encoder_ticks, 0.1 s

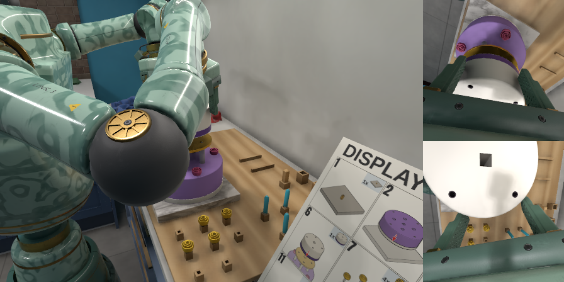R joints 78 53 -54 128 -128 113 104, 409 -166 232, 19 31 -93, 90 32 29, 81. L joints 108 13 -87 110 -112 98 -3, 369 -45 229, 5 -18 -98, 94 34 -2, 81. Torso joints 341. Base. Camera 256 -721 431, 29 87 -40, 95 -32 -1
2939,2646,1430,3509,591,3333,3227,81,3272,2192,1056,3295,772,3162,2018,81,341,0,0,2048

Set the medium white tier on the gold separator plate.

2919,2645,1430,3515,589,3315,3235,80,3260,2192,1053,3300,758,3143,2029,80,341,0,0,2048
